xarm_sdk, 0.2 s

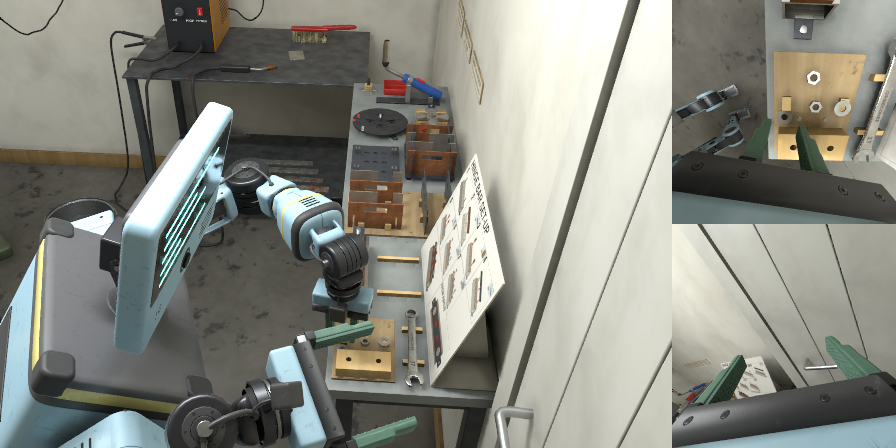R 413 -342 1260, 99 8 -7, 5 -96 -29, 110. L 510 58 876, 0 -1 -100, 83 -56 0, 35. Base. Camera 212 -747 1827, 26 75 -61, 95 -32 1
right.set_servo_cartesian([412.7, -341.6, 1260.0, -103.7, -72.9, -72.4])
right.set_gripper_position(850)
left.set_servo_cartesian([510.2, 58.3, 876.2, 179.7, 0.4, 56.1])
left.set_gripper_position(273)
base.move(0.0, 0.0, 0.0)

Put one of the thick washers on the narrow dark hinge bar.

right.set_servo_cartesian([412.8, -341.6, 1259.9, -103.7, -72.9, -72.4])
left.set_servo_cartesian([510.2, 58.3, 875.2, 179.7, 0.5, 56.0])
base.move(0.0, -0.1, 0.0)
